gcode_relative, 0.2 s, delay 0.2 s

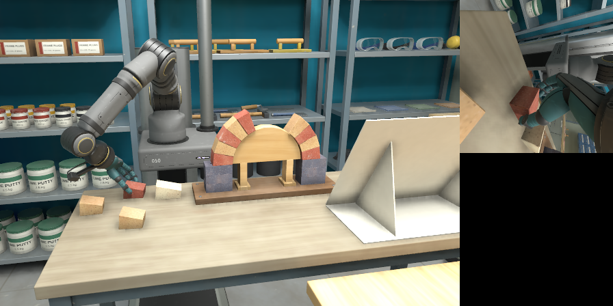R 342 -114 30, 5 54 -84, -100 10 0, 54, tips 13 5 105, 17 72 105, 4 71 105. Base. Camera 1329 -2 423, -94 17 -30, 18 98 -1

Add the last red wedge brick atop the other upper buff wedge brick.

G91 G1 X0.0 Y-0.1 Z-0.6 A0.0 B0.0 C0.0 S46.3
M100 (thumb) 0.0 1.6 0.0
M100 (index) 0.5 -0.3 0.0
M100 (middle) 0.0 3.6 0.1
